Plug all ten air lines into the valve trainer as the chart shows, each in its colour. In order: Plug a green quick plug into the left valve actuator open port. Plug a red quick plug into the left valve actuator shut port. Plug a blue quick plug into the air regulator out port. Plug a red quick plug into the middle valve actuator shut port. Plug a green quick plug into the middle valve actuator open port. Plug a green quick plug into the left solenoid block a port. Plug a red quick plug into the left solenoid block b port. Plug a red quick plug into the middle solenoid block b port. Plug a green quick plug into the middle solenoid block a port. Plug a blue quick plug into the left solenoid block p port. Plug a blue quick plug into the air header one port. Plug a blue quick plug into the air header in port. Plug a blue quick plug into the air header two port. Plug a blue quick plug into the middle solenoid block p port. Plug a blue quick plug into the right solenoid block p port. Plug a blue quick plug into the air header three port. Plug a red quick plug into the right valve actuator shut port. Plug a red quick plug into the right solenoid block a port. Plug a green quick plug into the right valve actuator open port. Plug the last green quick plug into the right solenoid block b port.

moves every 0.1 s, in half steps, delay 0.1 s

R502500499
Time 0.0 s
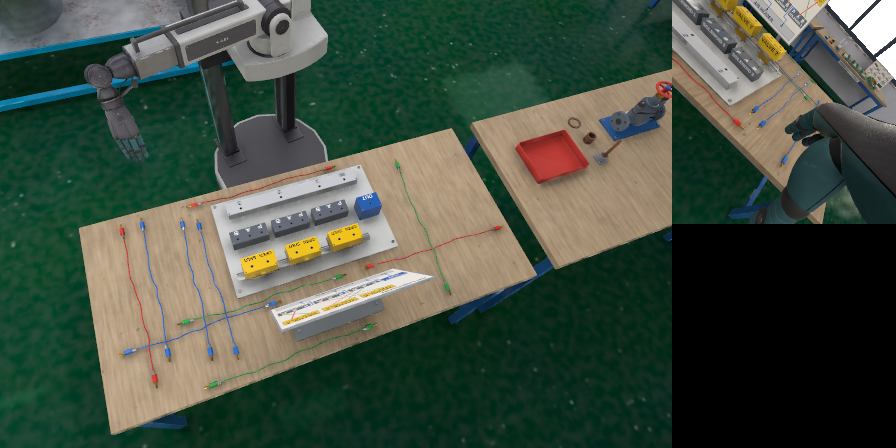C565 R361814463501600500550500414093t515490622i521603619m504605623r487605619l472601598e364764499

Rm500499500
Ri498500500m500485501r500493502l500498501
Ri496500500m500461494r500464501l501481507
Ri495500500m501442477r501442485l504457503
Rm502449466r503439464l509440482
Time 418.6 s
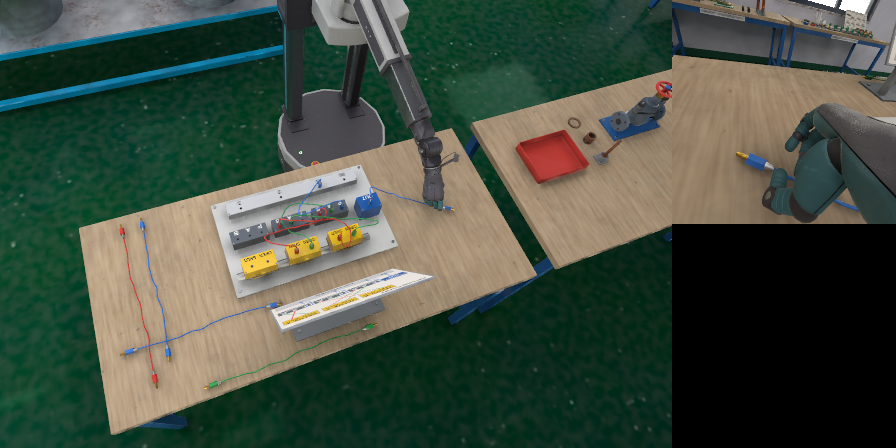C565 R628865446542590489482497402010t518528604i518568605m506537587r492532578l482532570e600814500

R521524493506498498500t500504498i500496498m500499498r500499498l501500498
R513526495t500501500i500498500m500499500r499500500l501500500
R506522498i500498500
R502518499t500503499i501496498m500499498r500499498l501500499
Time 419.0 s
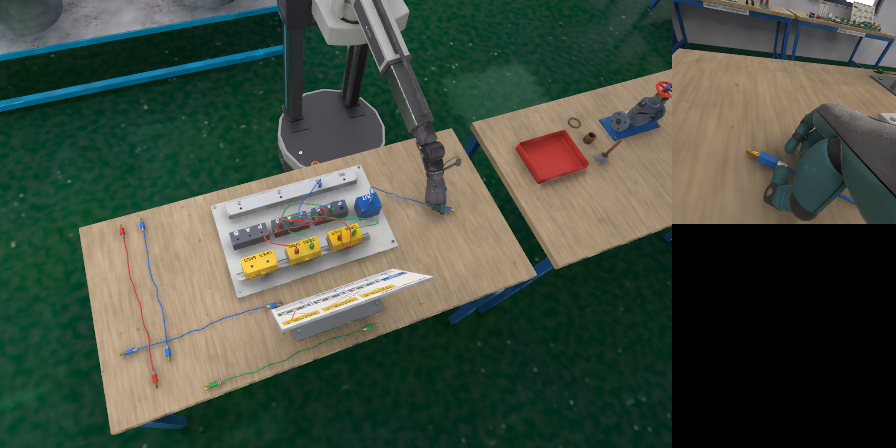C565 R632870445543590493484500401004t518531603i518564604m506536586r491531578l482532570e602818498

R500516500t500501500i500499500m500501501r501500500l500500501
R500514500t500502499i500497499m500501500r500500499
R499508498t500499501i500501501m500501502r500500501
Ri500501501
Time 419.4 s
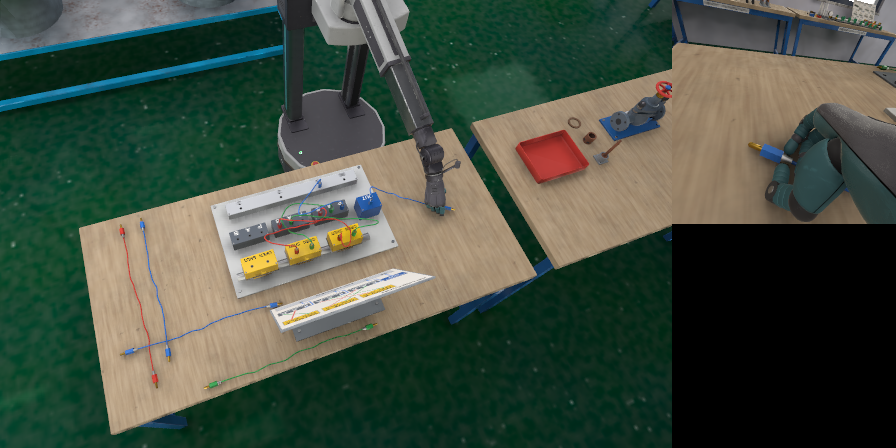C565 R632873445543590493484500401001t518533603i518562604m506536586r492531578l482532570e603820498

hold
Rt499498502i499502502
Rt499500502i499500501
Rt499504501i500496500
hold
Rt500504500i501495499
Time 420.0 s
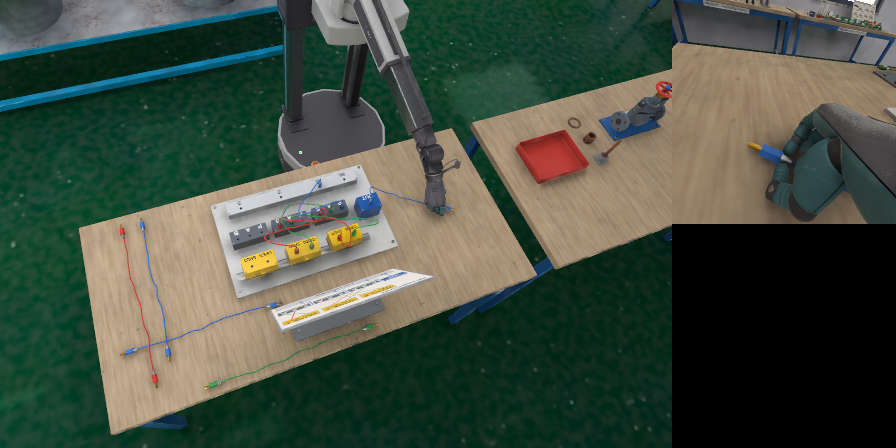C565 R632873445543590493484500401000t518535604i519559604m506536587r492531579l482532570e603820498

Rt500503500i501495498
Rt499499500i500499499
Rt500502498i501497498m500500498r500500498l501500499
Rt500506496i501494496m500498496r500499496l501499496
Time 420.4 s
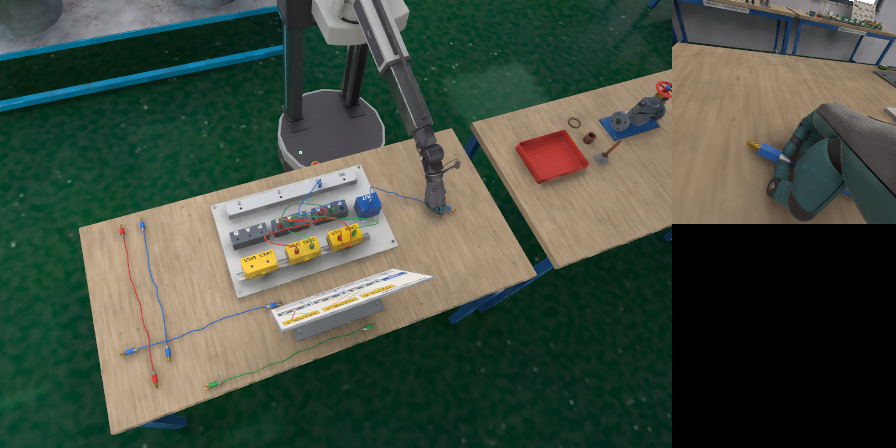C565 R632873445543590493484500401000t518535603i519557603m506536586r492531578l482532570e603820498

Rt500508496i501493496m500498496l502499496
R499496498m500498496r500499496l502499496
R499488498t500509496i502492496m500498496r500499496l502500496
R499480498t500508496i501494497m500498496r500499496l501499496
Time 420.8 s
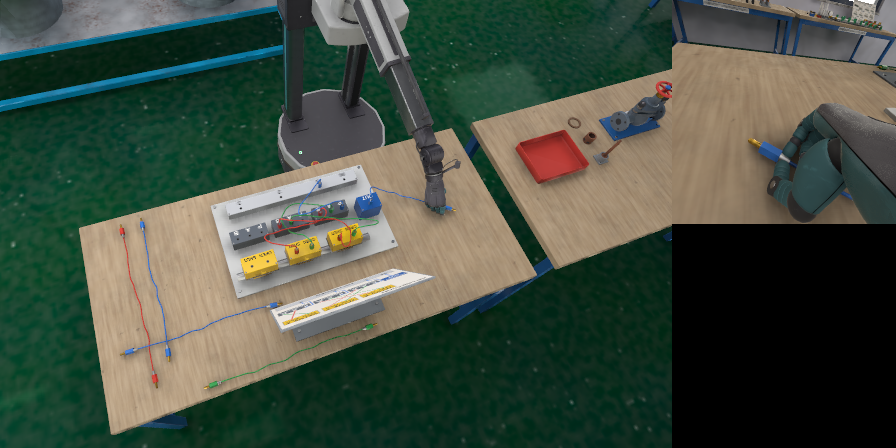C565 R632872445543590493484500401000t518537604i520556603m507534581r492530574l483531565e603820498

R498474501t500505497i501496499m500499496r500499496l501499496
R496466499t500504497i499498499m500499496r500499496l500500497
R494462500m500499496r500499496
R494476500i500497499m500499496r500499496l500501499
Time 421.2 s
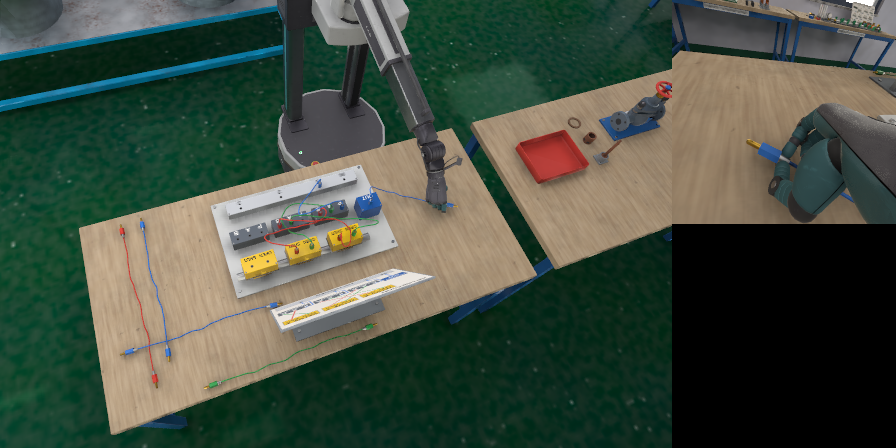C565 R632865445543590493484500401000t518537604i519556603m507532576r492529570l483530560e602814498

R497492499m500500497l500501499
hold
hold
Rm500501499r500501498
R496496499498498501500
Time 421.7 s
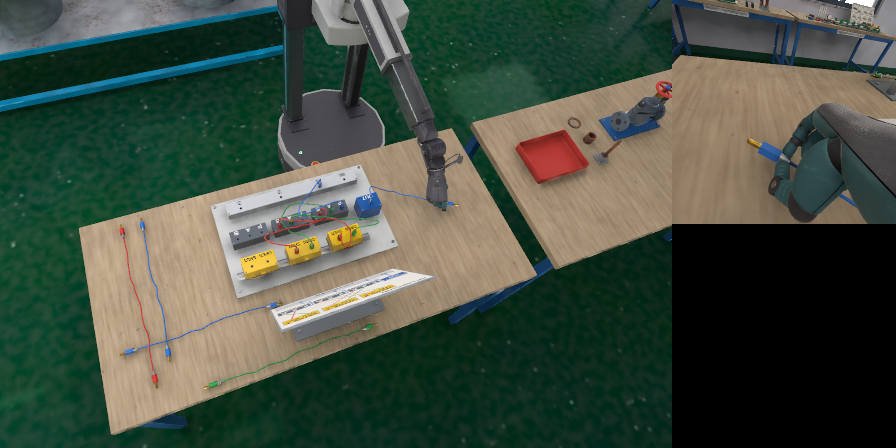C565 R631864445543590493484500401000t518537604i519557604m507532573r492528567l483531559e602813498

R486482503491496505500
R472470506484492510500
R459466510474486518500r499501498
R447468513468482522500
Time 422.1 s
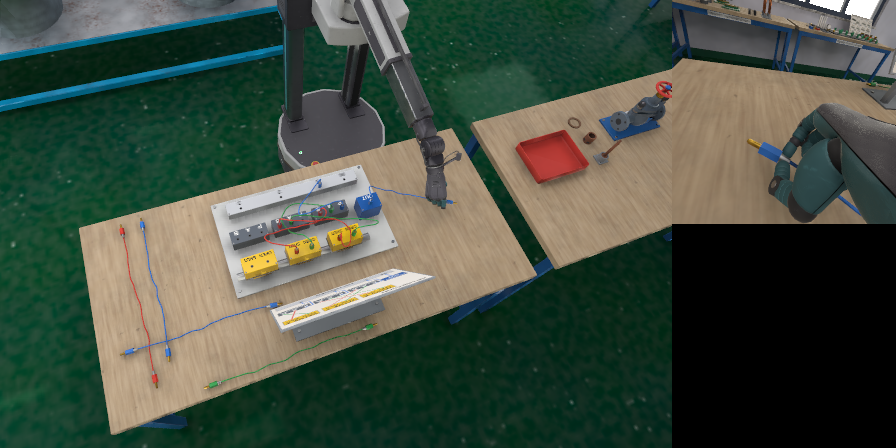C565 R628860446539591487488491401000t518537604i519557604m507533573r492529567l483531559e598810503

R439470513465480526500t501505496i501496498m500500499r500500497l501500500
R436474512465480527500t501506495i501495497
R437478514467480531500t501507495i501494497m500500498l501500499
R435480515467478531500t500508494i501493496
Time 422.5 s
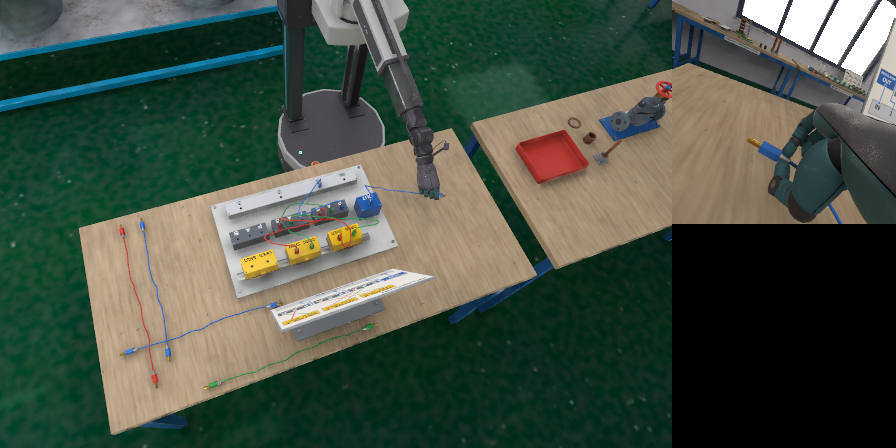C565 R615854448524592469507466406000t519537604i519556603m507533572r492529565l483531558e587810513

R435482513468478530500t500509494
R432482512469478532500
R433484514470478534500r499500498
R430484512470478534500
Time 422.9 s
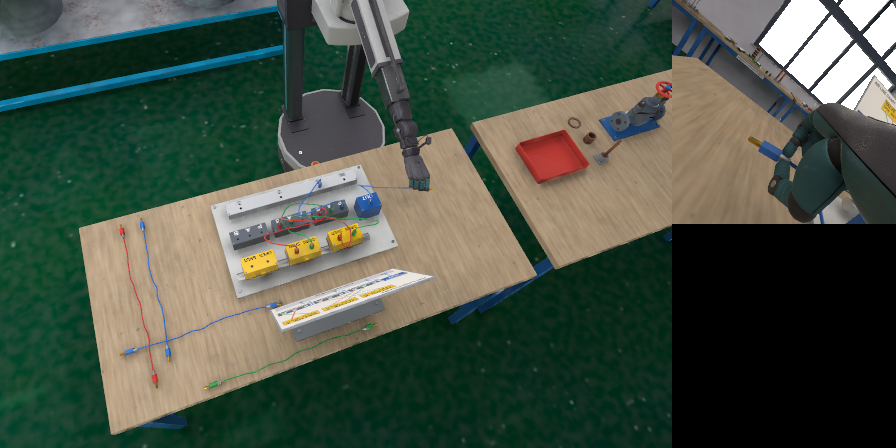C565 R600850451509586451532450419000t518537604i519556603m507533571r492529565l483531557e575811520

R430486512472478534500
R428486513474478535500
R428488513474478535500
R428488513475478537500
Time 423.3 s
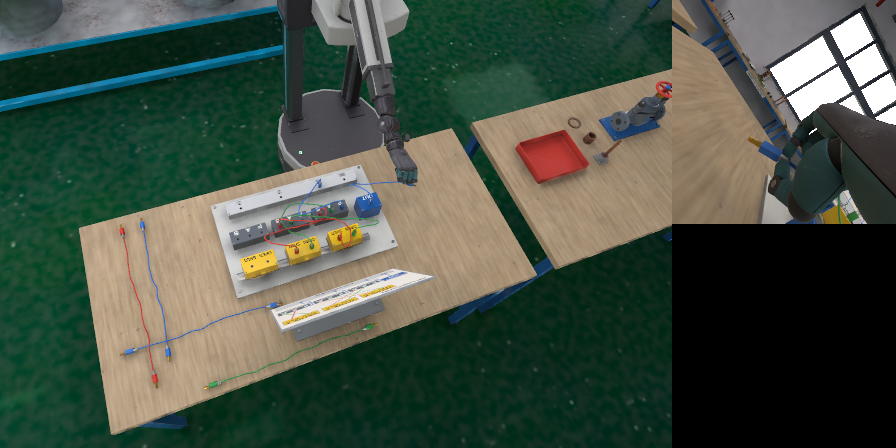C565 R585846454498576434557447437000t518538604i519556603m507533571r492529564l483531557e561812525

R426490512477478536500
R424490513477476538500
R424492513477476538500
R424492513479476537500
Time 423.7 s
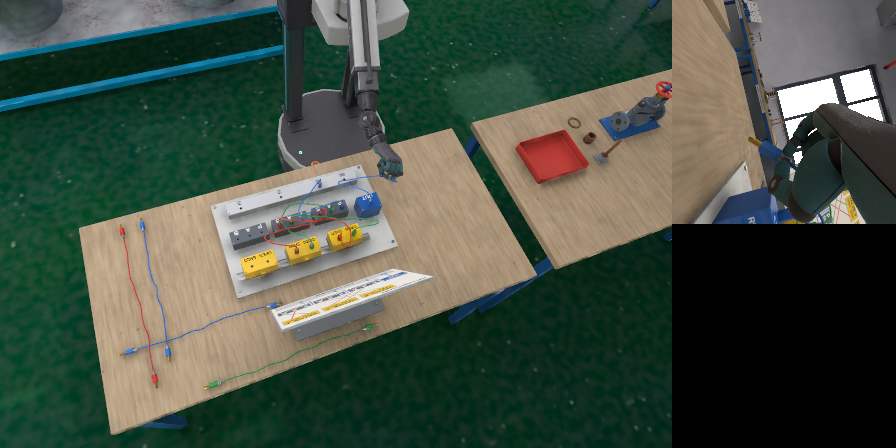C565 R570843457492561421580457458000t518538604i519556603m507533571r492529564l483531557e546811529

R422494513482476538500
R419496512482476538500
R419496512484476540500t501508496i502491495m500500499
R419498512486474539500
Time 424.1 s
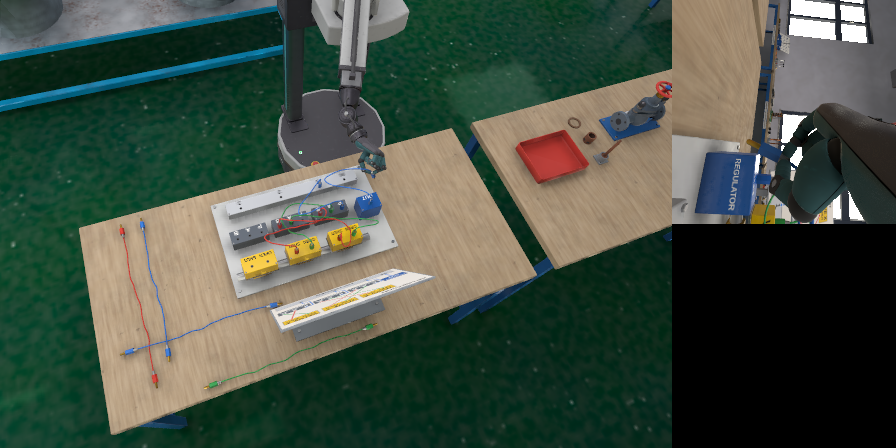C565 R553841460492547412595477479000t518538603i519556603m507533571r492529564l483531557e531810531

R423502511488474536500
R430508506493478532500
R446514503496482525500
R465516502499488515500
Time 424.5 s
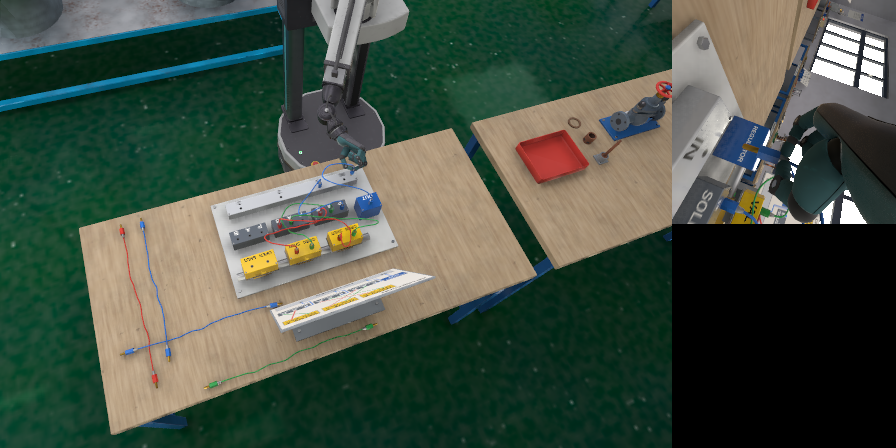C565 R538841463497538408600501497000t517538604i521555603m507533570r492529564l483531557e517809530

R483510500501494508500
Rt501507496i499493495
Rt501504498i499495497
Rm500500501
